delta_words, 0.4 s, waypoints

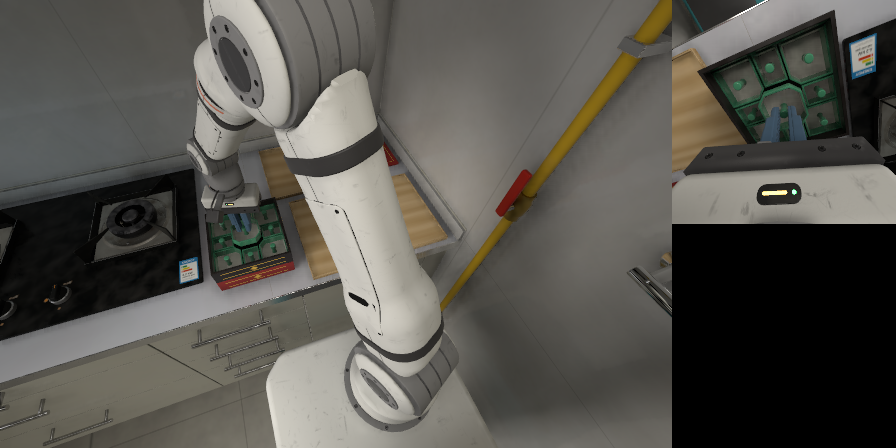R -221 576 426, 0 100 0, -100 0 -6, 11. Base. Camera 688, 0 80 60, 100 0 0

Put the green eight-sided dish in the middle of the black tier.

R down 21 tipaway 0 close 5 B500500500
